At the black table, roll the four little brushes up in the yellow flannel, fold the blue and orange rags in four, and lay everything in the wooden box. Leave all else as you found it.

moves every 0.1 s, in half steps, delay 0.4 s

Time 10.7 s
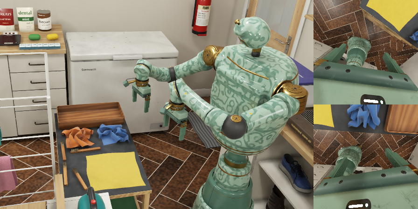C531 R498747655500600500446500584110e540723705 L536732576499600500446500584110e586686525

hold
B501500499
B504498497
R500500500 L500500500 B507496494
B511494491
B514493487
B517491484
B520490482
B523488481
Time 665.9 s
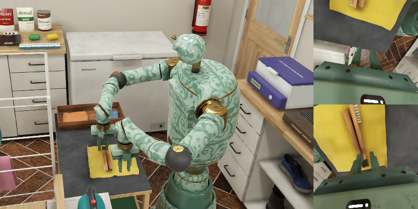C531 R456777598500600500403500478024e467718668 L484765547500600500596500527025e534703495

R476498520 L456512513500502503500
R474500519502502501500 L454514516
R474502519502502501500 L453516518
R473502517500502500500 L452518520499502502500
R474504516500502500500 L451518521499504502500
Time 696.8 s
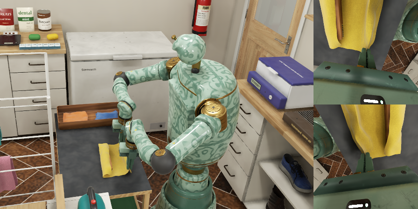C531 R477782619492600498403491478002e471729691 L489781570492600497598509516002e522717506

R483480496502500497500 L483478496502498497500
R482480494 L480480493501498496500
R480482493502500494500 L479480492501498496500
R479484495502500494500 L476482493502500494500
R477486494502500494500 L473484493503500492500
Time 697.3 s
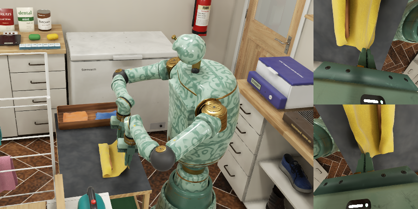C531 R473776618492600498403492478002e469724690 L486774569492600498598509517002e521712506

R476488493501500491500 L473486493503498492500
R473490493503500490500 L471488492503498490500
R470490494504500488500 L470490491504498488500
R473492493504500488500 L470492491504498488500
R476494493504500488500 L471496492504498488500
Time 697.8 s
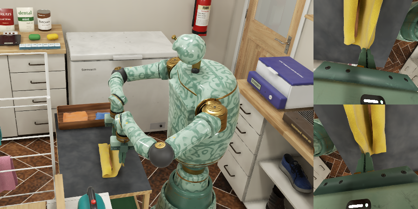C531 R468772616497600499403497477002e468721689 L480770567497600500598503518002e520709507

R479498495504500488500 L476498493502498487500
R482500494504500488500 L477500494502498487500
R485502497505500486500 L479504495504498488500
R485504497505500486500 L482506494504500488500
R488504496504500488500 L482506494502500487500
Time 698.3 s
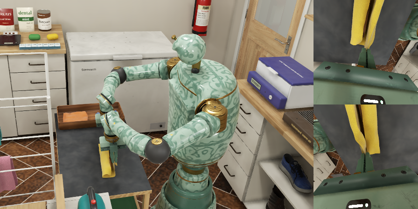C531 R461770614509600502403509478002e467718684 L472768565509600503598491520002e516708510

R488504496504500488500 L483506496502498487500
R487506498504500488500 L485508497504498488500
R487508498504500488500 L486510495504500488500
R488510496504500488500 L486512495504500488500
R488510496504500488500 L485512497503500490500
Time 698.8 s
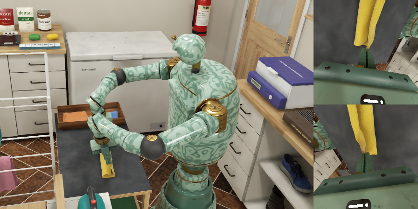C531 R457771613521598506405522478002e466718679 L466770563522597506595478520002e512708516

R491510496504500488500 L488512496503500490500
R492510497503500490500 L491512499503500490500
R494510498503500492500 L492514497501500491500
R496510499503500492500 L494514498501500491500
R496510499503500492500 L496514499503500492500
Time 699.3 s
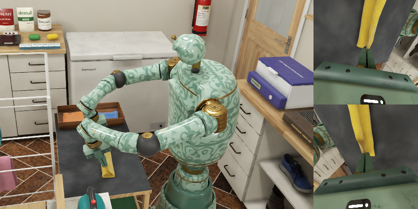C531 R453773612533594509408534479002e467718672 L462773562533594510592466520002e508711522

R496510499503500492500 L496514499503500492500
R497508500503500492500 L496510499502500494500
R498506499502500494500 L498508499501500496500
R500504500
hold
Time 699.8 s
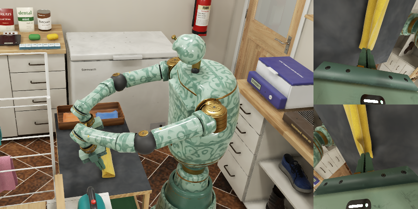C531 R451776611541590512412543480002e468719666 L460777562541591512589458519002e505713530

hold
hold
hold
R498500499 L498502499501500498500
R498504499 L497504500
R498506499501500498500 L497508500
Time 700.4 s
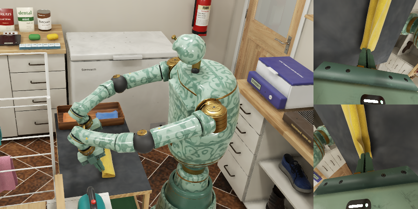C531 R451778611544589513413546480002e469720662 L460778562543589513587455518002e504715533

R496508499 L497508498498500499500
R496508499 L497508498
R496508499 L497508500
R498506499500500497500 L497508500501500498500
R498504499 L498506499
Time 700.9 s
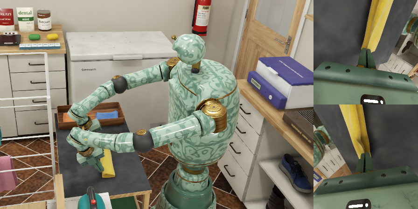C531 R450779611545589513414546481002e469720661 L459780561544589513587454518002e503716535

hold
hold
hold
hold
R500500500500500503513 L500500500499500502513
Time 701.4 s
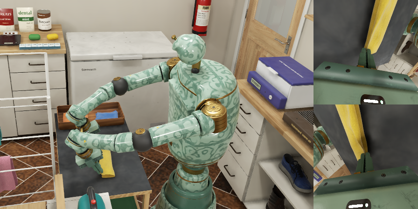C531 R449781611546588513414548480002e470721658 L458782561545588513586453518002e502717538

R500500500499500504500 L498500499499500504500
R497502500498500506500 L496500499498500506500
R494502498497500508500 L494502501497500508500
R491504496496500509500 L494502498497500510500
R489504495497500510500 L491502496497500510500
R488504496496500512500 L488502496497500510500
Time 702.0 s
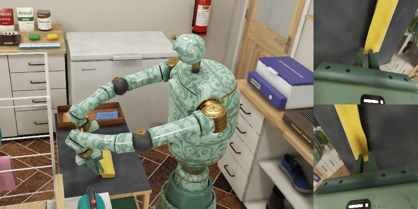C531 R448781611544589513413546480015e470721659 L458782561543589513587455518015e503717538

R488502496496500512500 L487502498496500512500
R485500497495500514500 L487500498497500515500
R482498494496500517500 L486498495496500517500
R480498493496500517500 L483498493496500517500
R480498493494500518500 L482498494494500518500
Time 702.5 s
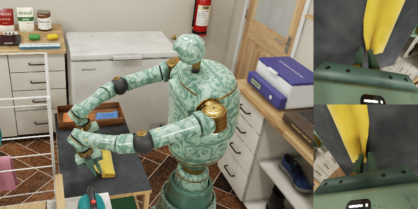C531 R445782610535593510409537479015e469722661 L455783560535593510591463519015e503717535

R485498494494500518500 L486496495496500517500
R491494496494500515500 L491494496497500515500
R498490496496500512500 L496490495495500514500
R502488494497500510500 L502486494496500512500
R507480490497500510500 L507480490497500510500
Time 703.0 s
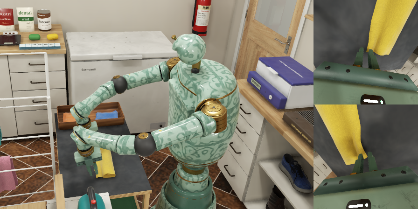C531 R440782608521598506405522478015e469722664 L451783559521598506596479521015e505716530

R508474489496500509500 L508476486499498509500
R508472489497500508500 L508474486497498508500
R508474489497500508500 L506472487498498506500
R507478490498500506500 L506476487498498506500
R506482492499500504500 L507482490
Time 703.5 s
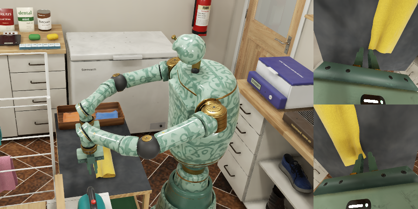C531 R440779606510599503403510477015e468721668 L450779557509600503597490521015e508714523

R505488496 L503490495500500503500
R503496500
hold
hold
R508498496500500500540 L508494496500500500525
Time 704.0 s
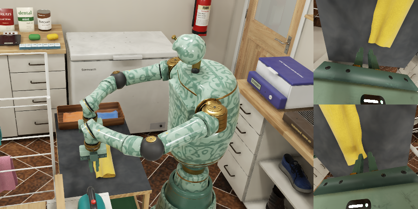C531 R442773604504600501403504478015e467718670 L452773554504600501597496523015e511710517

R515498493499500502540 L517490490
R519496491499500502540 L523486485499498502500
R520498490499500502527 L526486481
R521498488 L527484480499498502500
R524498487500500503500 L529484479499498502500
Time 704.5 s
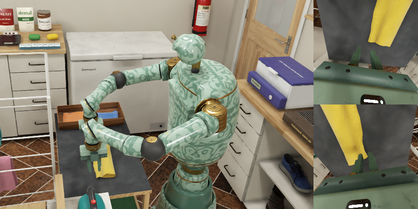C531 R443773603504600501403504477032e467718670 L453773553503600501597497523040e512710516

R525496489 L531482480499498502500
R525496489499500502500 L531482480499498502500
R521496488499500502500 L530486485499498502500
R521498488499500502500 L531488488500498500500
R520500490 L533488492
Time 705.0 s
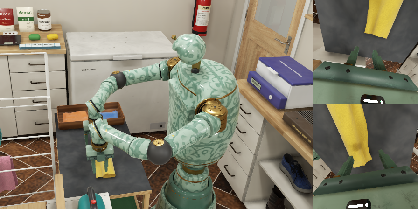C531 R448773600502600501403502478074e467718669 L460769548501600500597499525040e518707508

R520502490 L536488494
R520502490 L540490496500498500500
R521504488 L543490499
R521504488499500502500 L546490501
R520506490e503512492 L546492501
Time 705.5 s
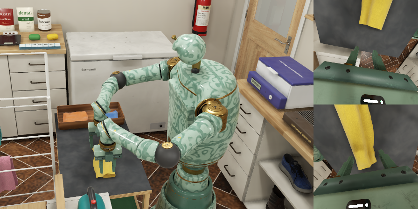C531 R454773597501600500403501478074e467718667 L469765544500600500597500526040e526704500

R519506491 L548492502
R516506492 L548492502
R516504492 L545492502
R515504493 L542492503
R508504496 L538494502501498498500
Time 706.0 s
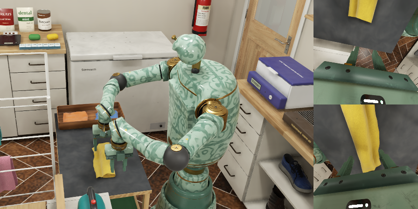C531 R459774594500600500403500478074e468719666 L480763544499600500596501527040e532703496

R505502496 L535494503
L528496503
R502500501 L522496501
L512496501
hold
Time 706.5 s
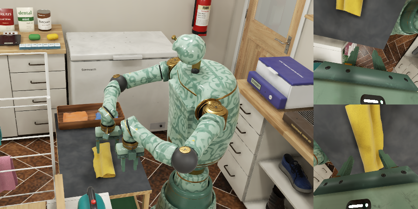C531 R462776592500600500403500478074e468720664 L491761545500600501596500528040e539702492

hold
hold
R502504501
R502512501 L502500501
R500518500
R501520498
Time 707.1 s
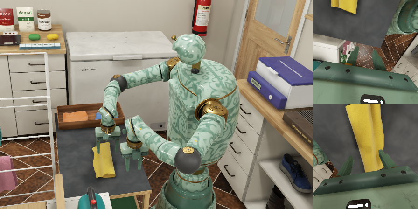C531 R462776592500600500403500478074e468721664 L494761545500600501596500528040e542701490

R501520498
R502520501
R500518503
R500518500
R500514500
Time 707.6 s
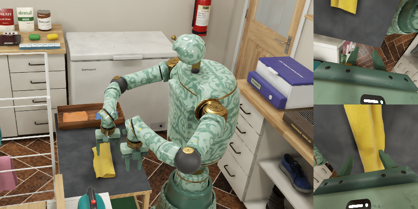C531 R462779592500600500403500478074e469723664 L495761545500600501596500528040e542701490

R500512500
R500510500
R503510500
R502510501
R500508500
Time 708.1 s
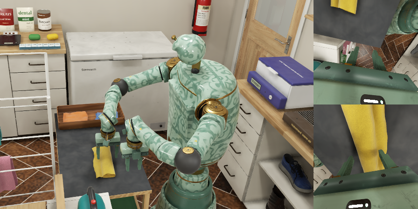C531 R462784592500600500403500478074e470726663 L495761545500600501596500528040e542701490

R500506500
hold
R502502501
hold
hold
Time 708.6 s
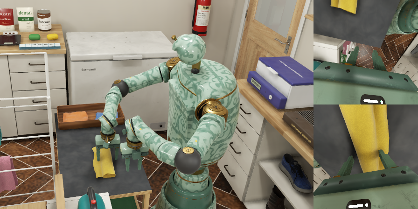C531 R462787592500600500403500478074e471728663 L495761545500600501596500528040e542701490

hold
hold
R500498500500500500496
hold
R501498498500500500496
hold
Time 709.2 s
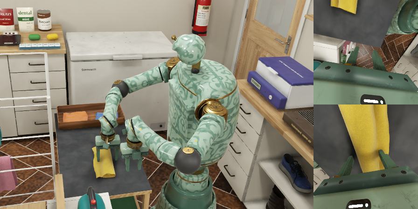C531 R462788592500600500403500478074e471728663 L495761545500600501596500528040e542701490

R502500501500500500496
hold
R502500501500500500496
hold
R500498500500500500496
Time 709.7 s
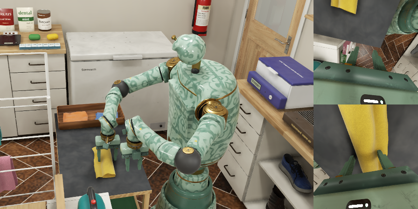C531 R462788592500600500403500478062e471728663 L495761545500600501596500528040e542701490

hold
R500498500500500500496
hold
R502500501500500500496
hold
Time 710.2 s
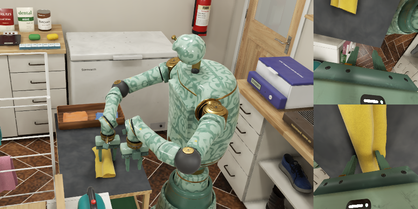C531 R462788592500600500403500478054e471728663 L495761545500600501596500528040e542701490

R502500501500500500496
hold
R500500500500500500496
hold
R502500501500500500496
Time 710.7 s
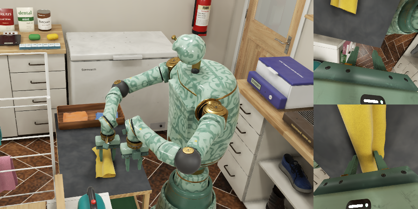C531 R462788592500600500403500478043e471728663 L495761545500600501596500528040e542701490

hold
R502500501500500500496
hold
R500500500500500500496
hold
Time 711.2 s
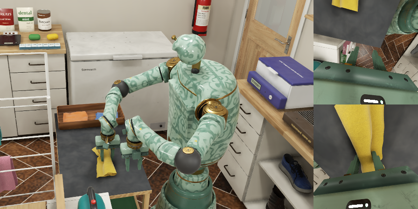C531 R462788592500600500403500478036e471728663 L495761545500600501596500528040e542701490

R502500501500500500496
hold
hold
hold
hold
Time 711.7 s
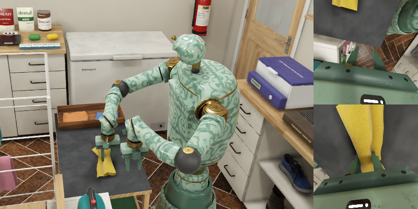C531 R462788592500600500402500478032e471728663 L495761545500600501596500528040e542701490

hold
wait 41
R502500501500500500490
hold
R502498501500500500490
R502498501500500500490
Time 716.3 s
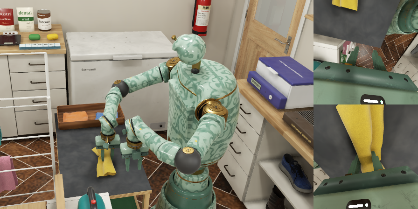C531 R462788592500600500402500478032e471728663 L495761545500600501596500528040e542701490

R500496500500500500490
R500492500
R500484500500498500500
R500480503
R499476504500498500500
R499474504
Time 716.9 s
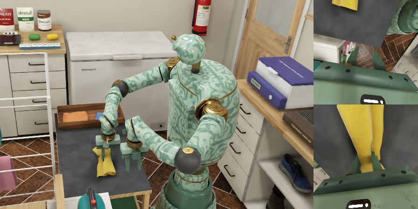C531 R462788592500600500402500478029e471728664 L495761545500600501596500528040e542701490

R499474502501498498500
R499474502
R499476502500498500500
R499476502
R500480503500498500500
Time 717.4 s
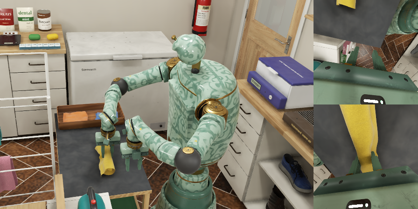C531 R462782593500600499403500476029e469725664 L495761545500600501596500528040e542701490

R500486503
hold
hold
hold
hold
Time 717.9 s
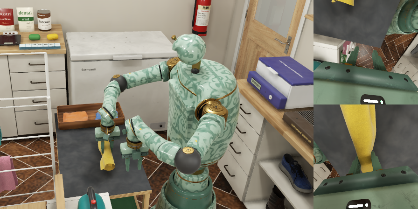C531 R461776593500600500403500475029e468721665 L495761545500600501596500528040e542701490

hold
hold
R499492504500496500500
R497486510500492500500
R495482514501490498500
R494480515501488498500
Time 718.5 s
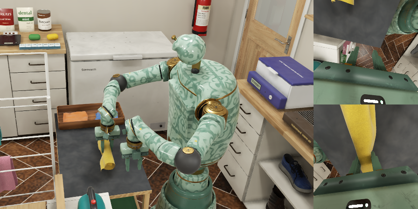C531 R461776593500600500403500475029e468720665 L495761545500600501596500528040e542701490

R493478517501486498500
R492478519501486498500
R490478520502486497500
R490478520502484497500
R491480523501482498500
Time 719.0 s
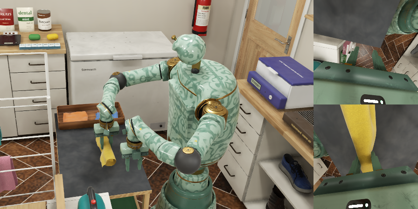C531 R460772596501600500406501466029e467718667 L495761545500600501596500528040e542701490

R493482524501482498500
R490482527502482497500
R489484529502482497500
R487484532502480497500
R486486537504478498500e501500523
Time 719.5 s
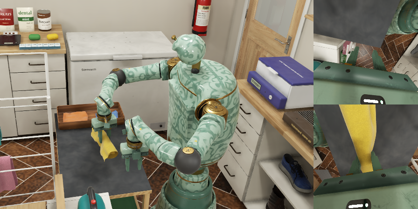C531 R457766602503600502413503451029e466715672 L495761545500600501596500528040e542701490

R485486541505476496500
R483486544505474496500
R482486546505474496500
R484486547505474496500
R482488549505474496500
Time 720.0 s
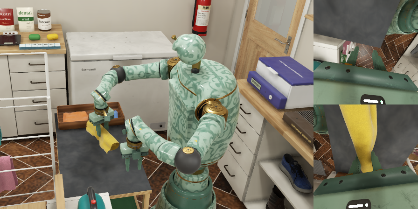C531 R454762611506600505425508435029e466714679 L495761545500600501596500528040e542701490

R481488550506474495500
R481490550506474495500
R482492549505474496500
R486494547504476498500
R486496547506476499500
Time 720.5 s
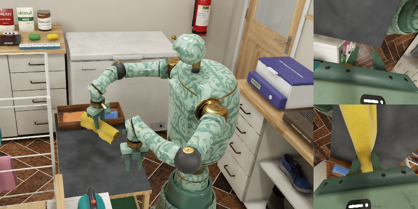C531 R449759623507599510441512420029e466712685 L495761545500600501596500528040e542701490

R485498546507476497500
R484498543507478497500
R484498543506478499500
R485498546506478499500
R486500547506478499500
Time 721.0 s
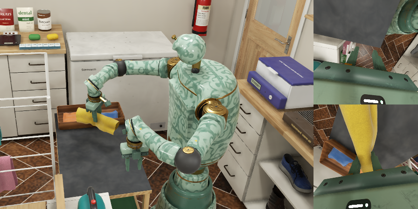C531 R445758636507598516462518409029e467711693 L495761545500600501596500528040e542701490

R485500546507478500500
R485498546507478500500
R486498544508478499500e507488525
R486498544508480499500e505482523
R485498541507482500500e507490525
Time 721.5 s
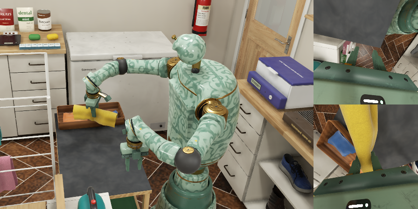C531 R440758649504597523484524404029e469712701 L495761545500600501596500528040e542701490

R487498542507482500500
R488498541507482500500
R488498538507484500500
R489498536507486500500e507490517
R490500535509488501500
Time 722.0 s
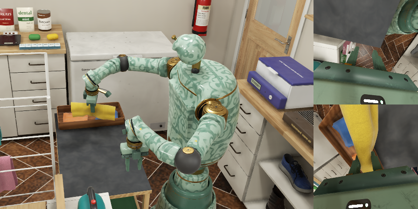C531 R436758660500596529501529404029e470710706 L495761545500600501596500528040e542701490

R491502533509488501500
R491504533507488500500
R491504533506490502500
R491506533506490502500
R492508531506490502500
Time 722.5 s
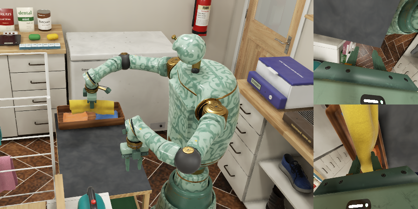C531 R433758670495593536514536408029e473709711 L495761545500600501596500528040e542701490

R493512527506492502500
R494512525506494502500
R495512521506496502500
R497512515506496502500
R497516510506498502500
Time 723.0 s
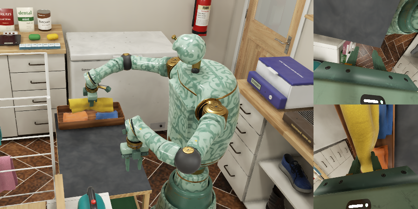C531 R430760678490591541522542412029e475712716 L495761545500600501596500528040e542701490

R499520509506500502500
R500524507505500503500
R500526507505500503500
R499522504504500501500
R500516503503500500500
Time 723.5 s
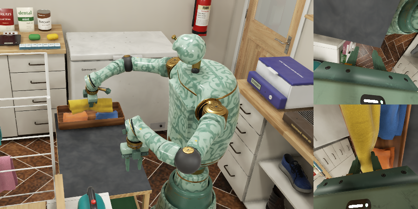C531 R429764683488588545524547415029e477715717 L495761545500600501596500528040e542701490

R500508500
hold
hold
hold
hold
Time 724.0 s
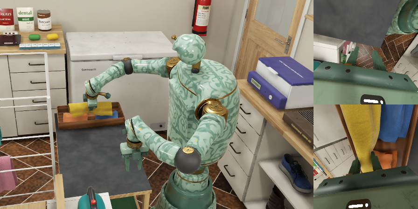C531 R429770684487586549524550417029e477719716 L495761545500600501596500528040e542701490

hold
R502498501
hold
R502498501
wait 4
R501502498
R501506498
R503508500
R502508501
R501508498
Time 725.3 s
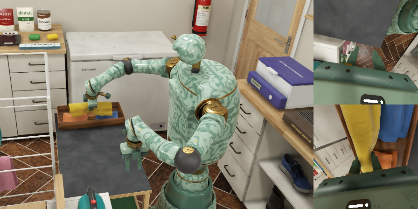C531 R429770684487586549524550417029e477719717 L495761545500600501596500528040e542701490

R502508497
R501506496
R502504494
R503502492
R504502491
